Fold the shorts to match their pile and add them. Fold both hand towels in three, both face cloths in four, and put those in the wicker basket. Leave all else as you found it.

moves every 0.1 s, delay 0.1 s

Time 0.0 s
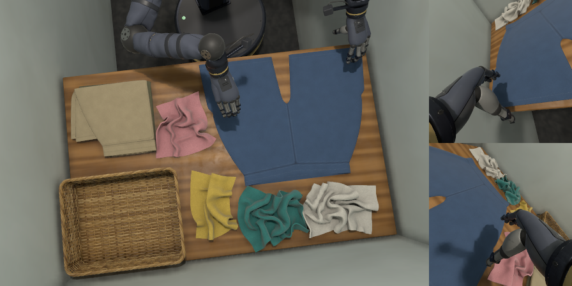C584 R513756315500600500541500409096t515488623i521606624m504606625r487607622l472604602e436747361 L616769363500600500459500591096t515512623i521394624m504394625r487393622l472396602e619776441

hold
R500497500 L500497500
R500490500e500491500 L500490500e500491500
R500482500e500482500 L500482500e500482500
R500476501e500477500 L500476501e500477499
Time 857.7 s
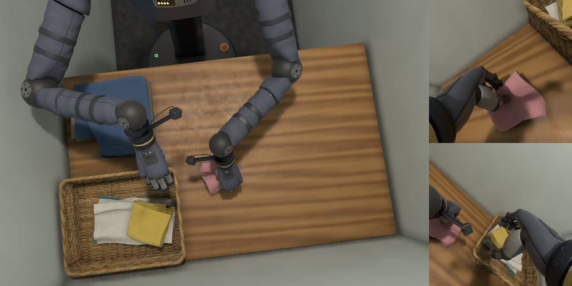C584 R466727253506598480530479407066t515507624i521587625m504587625r487588621l472590609e381711307 L510778246500600500473500596014t516467623i521437626m504438625r487442622l473442609e557734330

L507470506499503499500
L508469507499503500500
L509470508499503500500e516488501
L509471509499503500500
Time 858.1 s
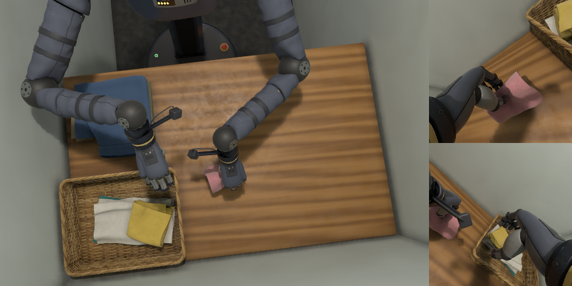C584 R466727253506598480530479407066t515507624i521587625m504587625r487588621l472590609e381711307 L512765248501600498477502597014t516467623i521437626m504438625r487442622l473442609e563730330

L510471510499503500500
L511471512499504500500
L513471513499505500500
L514472514500505500500
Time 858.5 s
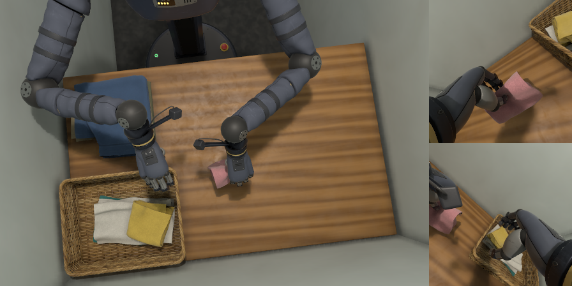C584 R466727253506598480530479407066t515507624i521587625m504587625r487588621l472590609e381711307 L517753252500600496482504598014t516467623i521437626m504439625r487442622l473442609e570726332

L515472515500505500500
L515474516500505499500
L515475517499505500500
L515476519500505500500e521487512
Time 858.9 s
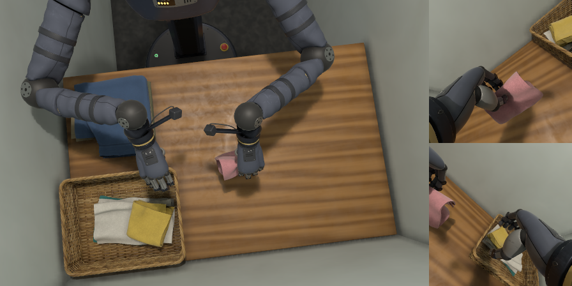C584 R466727253506598480530479407066t515507624i521587625m504587625r487588621l472590609e381711307 L523741259501600495489505599014t517467623i521437626m504439625r487443622l473442609e578721336

L514478521500505500500t500486496
L513480523500505500500
L511483524500504500500
L507488521500503500500
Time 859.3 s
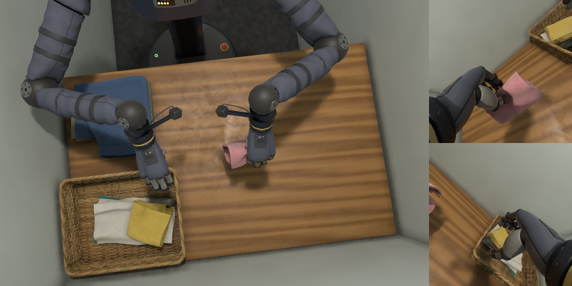C584 R466727253506598480530479407066t515507624i521587625m504587625r487588621l472590609e381711307 L529731268500600495496505600014t517467623i521437626m504439625r487443622l473442609e586717341

L504493516501502500500t500485495
L501497508
hold
L499500500500501500500
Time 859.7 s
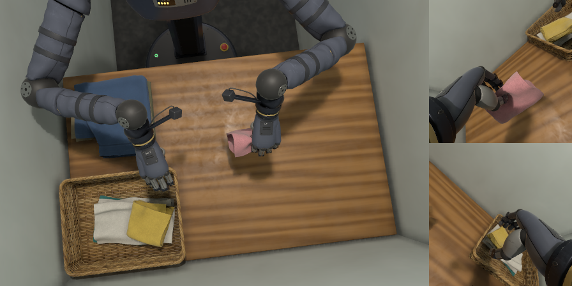C584 R466727253506598480530479407066t515507624i521587625m504587625r487588621l472590609e381711307 L531728274500600495499505600014t517466624i521437626m504439625r487443622l473442609e590715345

hold
hold
hold
hold
L500500500
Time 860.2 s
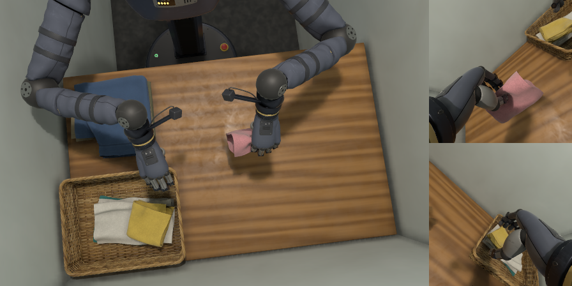C584 R466727253506598480530479407066t515507624i521587625m504587625r487588621l472590609e381711307 L531728274500600495500505600014t517466624i521437626m504439625r487443622l473442609e590715345

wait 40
L499503495498500500500
L498507489495499500500
L496511482493499500500
L496514477491499500500
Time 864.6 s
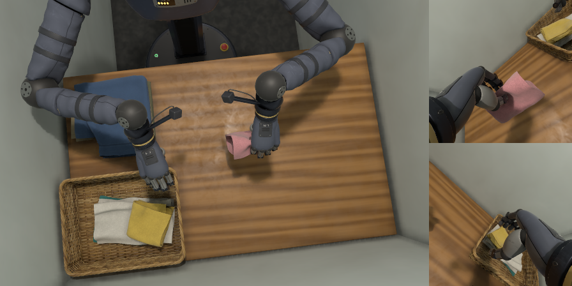C584 R466727253506598480530479407066t515507624i521587625m504587625r487588621l472590609e381711307 L531729272500600492499508600014t517466624i521437626m504439625r487443622l473442609e590716345

L495517476490499500500
L495517476490499500500
L495517476490499499500
L495517476489499499500
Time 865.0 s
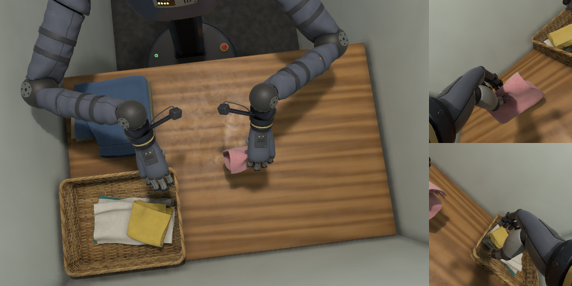C584 R466727253506598480530479407066t515507624i521587625m504587625r487588621l472590609e381711307 L529736261500598479498521598013t517466623i521437626m504439625r487443622l473442609e586722345

L495518476489499500500
L495518476490499500500
L495518477490499500500m500505498e490512499
L495518477490499500500
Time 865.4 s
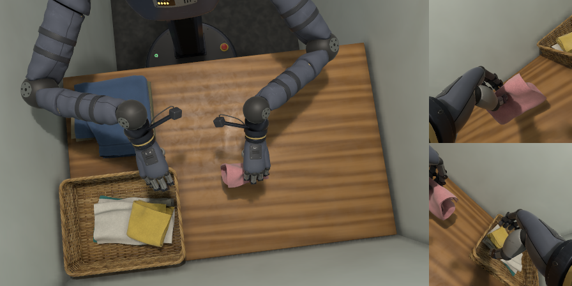C584 R466727253506598480530479407066t515507624i521587625m504587625r487588621l472590609e381711307 L527743250501594465497535594013t517466623i521437626m504439625r487443622l473442609e582728345

L495519477490499499500
L494520477490499499500
L494520478489499500500
L495520478490499500500
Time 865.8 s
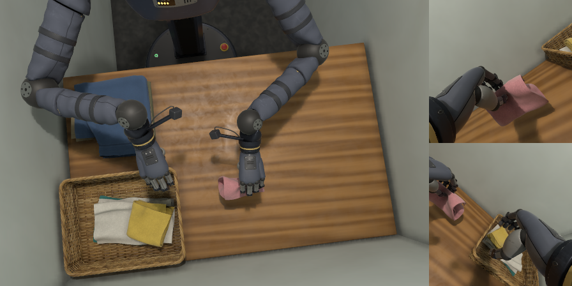C584 R466727253506598480530479407066t515507624i521587625m504587625r487588621l472590609e381711307 L524751240503588452496548588013t516466623i521438626m504439625r487443622l473442609e576734344

L495520478490499499500
L495519479490498499500
L496517483492499500500
L497512488494499500500
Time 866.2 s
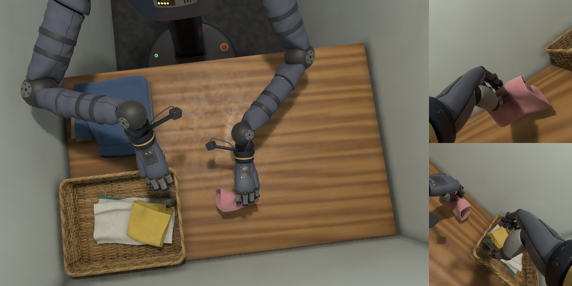C584 R466727253506598480530479407066t515507624i521587625m504587625r487588621l472590609e381711307 L522760230504580440495560580013t516466623i521438626m504439625r487443622l473442609e567741343

L498506494
Le499499499
L500499500499500500500
hold
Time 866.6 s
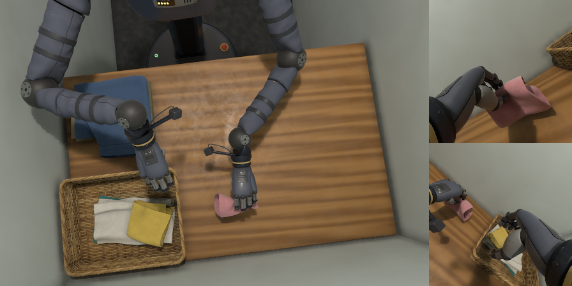C584 R466727253506598480530479407066t515507624i521587625m504587625r487588621l472590609e381711307 L521763226505577436495564577013t516466623i521438626m504439625r487443622l473442609e563743343

hold
hold
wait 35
L500500500
L499503499499500500500
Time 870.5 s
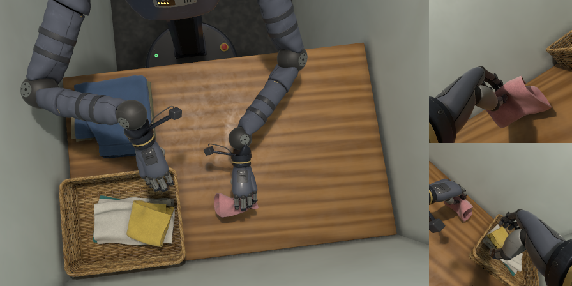C584 R466727253506598480530479407066t515507624i521587625m504587625r487588621l472590609e381711307 L521763226505577436495564577013t516466623i521438626m504439625r487443622l473442609e564743343

L496507498498500500500
L495513497497500500500
L495516498497500500500
L496518502497500500500
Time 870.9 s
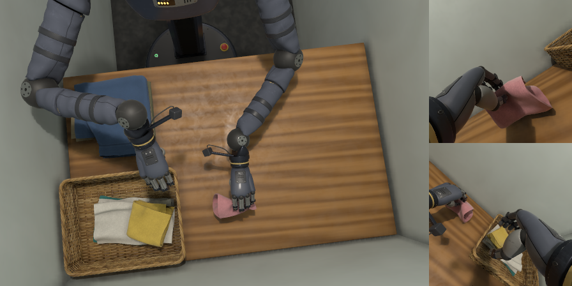C584 R466727253506598480530479407066t515507624i521587625m504587625r487588621l472590609e381711307 L520767225505575434495566575013t516466623i521438626m504439625r487443622l473442609e561745343

L498516507
L498513512
L498509516499500500500
L498508518
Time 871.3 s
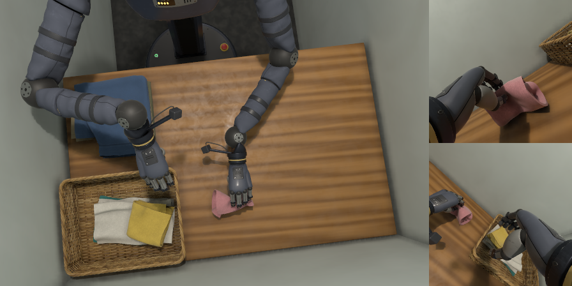C584 R466727253506598480530479407066t515507624i521587625m504587625r487588621l472590609e381711307 L519774228505574432495568573013t516466623i521438626m504439625r487443622l473442609e558749347

L498507519e507505513
L498506519
L498507519
L498507519
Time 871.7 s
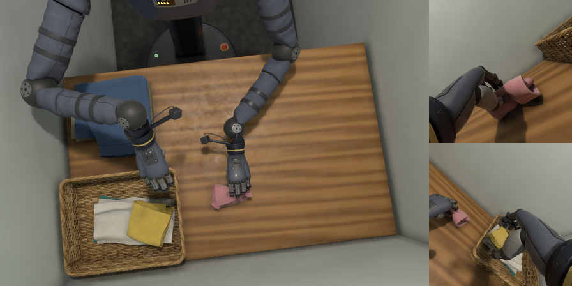C584 R466727253506598480530479407066t515507624i521587625m504587625r487588621l472590609e381711307 L518777237505573432495568573013t516466623i521438626m504439625r487443622l473442609e561752352

L499506519
L499505519
L498505519
L498506519
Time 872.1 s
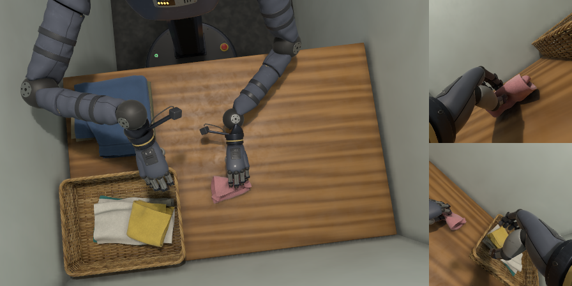C584 R466727253506598480530479407066t515507624i521587625m504587625r487588621l472590609e381711307 L517779245505573432495568573013t516466623i521438626m504439625r487443622l473442609e563754359

L499505519e506503513
L499504519e506502512
L498504519e505502513
L498504516
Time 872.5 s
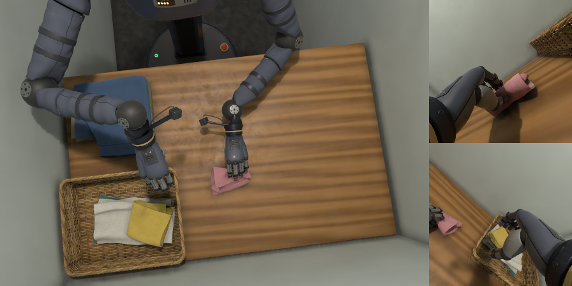C584 R466727253506598480530479407066t515507624i521587625m504587625r487588621l472590609e381711307 L517781253505573432495568573013t516466623i521438626m504439625r487443622l473442609e565756365

L499503511
L500501505
hold
L500500500
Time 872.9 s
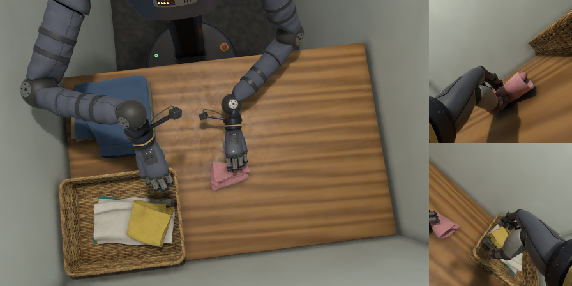C584 R466727253506598480530479407066t515507624i521587625m504587625r487588621l472590609e381711307 L516782257505573432495568573013t516466623i521438626m504439625r487443622l473442609e566757369

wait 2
L500500501t500490497i500508498m500503499r501500500l499498500
L500500502t499500500i500501499m500499500r501494500l499493500
L500500503t499506501i500496500m500495500r500491500l500492500
L500500503501500500500t499506501r500492499l500491500
L500501503t499508501i500493500m500493500r500492500l500491500
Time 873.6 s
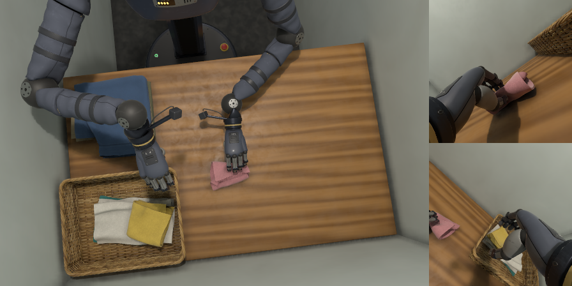C584 R466727253506598480530479407066t515507624i521587625m504587625r487588621l472590609e381711307 L516782258505573432495568573018t516469624i521436626m504436626r488438622l472437609e566757369

L499500502t499505500i500496500m500496500r500496500l500495500
L499500502t500509500i500494500m500495500r500494500l500494500
L500500503t500502500i500498500m500499500r500498500l500498500
L500501503t500504500i500495500m500495500r500494500l500494500
